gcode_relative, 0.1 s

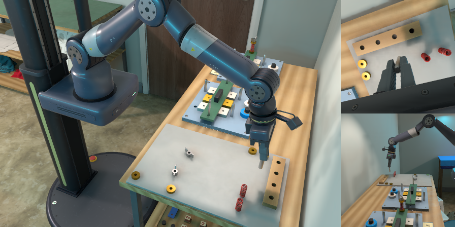R 709 -102 918, 22 -1 -98, -4 -100 0, 11. Base. Camera 697 -754 1531, -31 72 -62, 92 40 1

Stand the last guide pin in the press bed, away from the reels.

G91 G1 X-16.5 Y15.6 Z7.3 A0.0 B0.0 C0.0 S0.0
